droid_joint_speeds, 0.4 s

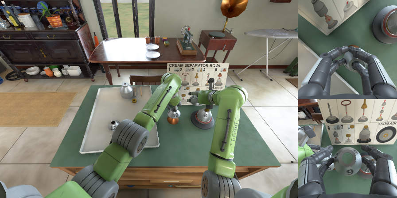R joints 16 -23 81 73 51 -106 113, 596 -274 207, 70 10 -70, 4 -99 -10, 70, tips 19 -43 147, 18 43 147, -18 45 147, -18 -45 147. L joints -32 34 52 17 35 -104 114, 618 -155 100, 21 -19 -96, -65 -76 1, 0, tips 18 9 146, 18 -4 146, -18 -11 146, -18 6 146. Torso joints 724. Base. Camera 114 -3 692, 70 0 -72, 0 -100 0

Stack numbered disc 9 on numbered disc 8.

[0.51, 0.24, -0.12, -0.35, 0.44, 0.02, -0.35, 0.45, 0.000, 0.000, 0.000, 0.000, 0.000, 0.000, 0.000, -0.005, -0.002, 0.000, 0.003, 0.002, -0.04, 0.01, -0.13, 0.01, -0.09, 0.14, -0.04, 1.00, 0.000, 0.000, 0.000, 0.000, 0.000, 0.000, 0.000, 0.000, 0.000, 0.000, 0.000, 0.000, 0.000, 0.000, 0.000, 0.000]
